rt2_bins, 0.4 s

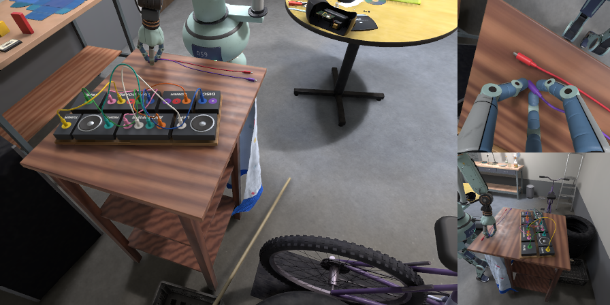R 299 -134 889, -2 -27 -96, 6 96 -28, 14, tips 0 -19 147, 11 7 147, -12 6 147. Base. Camera 1146 456 1478, -60 -21 -77, -27 96 -5

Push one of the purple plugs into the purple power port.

0 128 127 144 128 128 128 255 128 133 126 122 125 125 134 124 125 128 128 128
